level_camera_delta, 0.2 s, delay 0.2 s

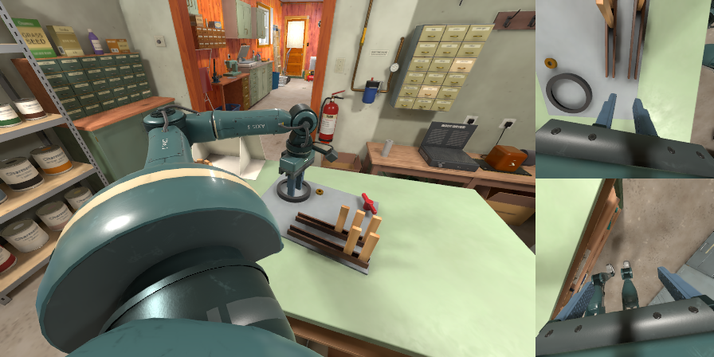R 389 310 -80, 0 100 0, 46 0 -89, 110. L 81 361 456, 0 100 0, -62 0 -78, 30. Base. Head 63 35. Camera 1389, 0 58 81, 100 0 0

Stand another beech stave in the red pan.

R500500500 L611503475500486500500 B500500500
